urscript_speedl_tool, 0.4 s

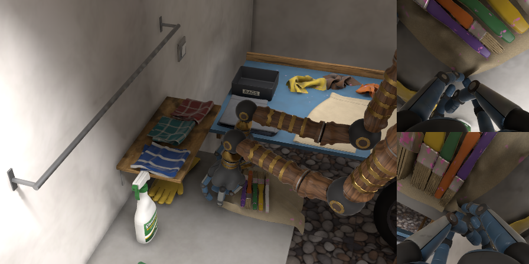R 125 1275 1502, -13 99 4, -94 -14 30, 0, tips 0 34 122, 9 -1 179, 0 42 179, -10 1 178. L 68 1272 1315, -14 99 4, 95 15 -26, 0, tips 0 -34 122, 8 -1 177, 0 -42 179, -11 0 178. Base. Camera 2206, -1 59 81, 100 1 0

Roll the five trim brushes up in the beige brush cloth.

speedl(in_tool([0.001, 0.003, -0.026, -0.10, 0.01, -0.05]), a=5) # right
rq_move(255) # right
set_thumb([0.000, 0.000, 0.000]) # right
set_index([0.000, 0.000, 0.000]) # right
set_middle([0.000, 0.000, 0.000]) # right
set_ring([0.000, 0.000, 0.000]) # right
speedl(in_tool([0.001, 0.006, -0.027, 0.09, 0.00, -0.02]), a=5) # left
rq_move(255) # left
set_thumb([0.000, 0.000, -0.003]) # left
set_index([0.000, 0.000, 0.000]) # left
set_middle([0.000, 0.000, 0.000]) # left
set_ring([0.000, 0.000, 0.000]) # left
set_base([0.000, 0.000, 0.000])
